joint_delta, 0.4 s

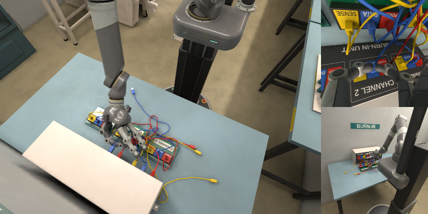R joints 40 57 17 114 -39 -33 -64, 662 -120 119, 68 23 -70, -6 96 26, 0, tips 0 -15 159, 30 124 157, 0 8 161, -30 125 157. Torso joints 968. Base. Camera 778 135 839, -44 -20 -87, -43 90 1

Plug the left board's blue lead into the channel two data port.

R499502501493496505503500t500511494i500489509m500484490r500489509 B500500500
